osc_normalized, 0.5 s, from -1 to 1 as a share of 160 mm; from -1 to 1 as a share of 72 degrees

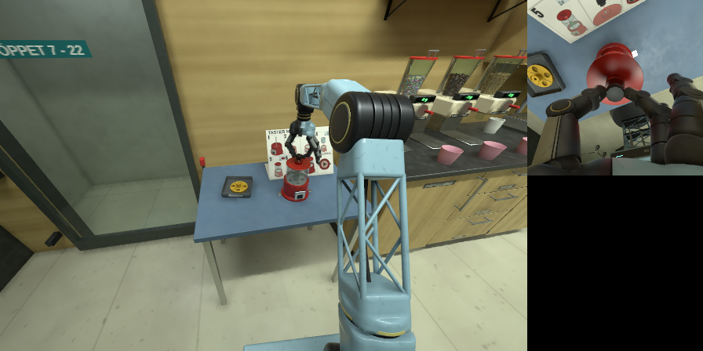R 825 -59 247, 0 -1 -100, -40 -92 1, 27, tips 0 -26 175, 30 95 176, 0 24 177, -30 94 176. Base. Head -6 35. Camera 27 195 701, 81 -8 -58, -10 -100 0

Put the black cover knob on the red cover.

[-0.002, -0.002, -0.001, 0.002, 0.003, -0.664, 0.85, 0.000, 0.000, 0.000, 0.000, 0.000, 0.000, 0.000, 0.000, 0.000, 0.000, 0.000, 0.000, 0.000, 0.000, 0.000, 0.000, 0.000]
